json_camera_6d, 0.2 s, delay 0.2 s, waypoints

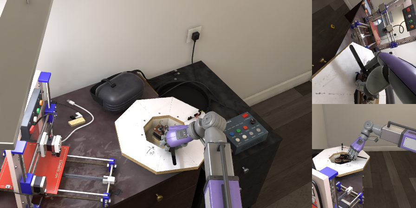R 59 162 1752, -16 36 92, -98 8 -21, 22, tips 18 30 122, 21 67 123, 4 67 123, -13 61 119, -28 63 108. Camera 1441, 9 -71 -70
{"arm": {"position": [0.059, 0.162, 1.752], "rotation": [0.150, 0.928, -0.342, -0.975, 0.082, -0.205], "gripper": 0.022, "thumb": [0.018, 0.030, 0.122], "index": [0.021, 0.067, 0.123], "middle": [0.004, 0.067, 0.123], "ring": [-0.013, 0.061, 0.119], "little": [-0.028, 0.063, 0.108]}}

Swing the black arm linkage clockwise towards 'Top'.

{"arm": {"position": [0.025, 0.160, 1.750], "rotation": [0.102, 0.930, -0.352, -0.978, 0.029, -0.208], "gripper": 0.007, "thumb": [0.014, 0.033, 0.120], "index": [0.021, 0.062, 0.122], "middle": [0.004, 0.064, 0.122], "ring": [-0.012, 0.061, 0.119], "little": [-0.028, 0.063, 0.108]}}
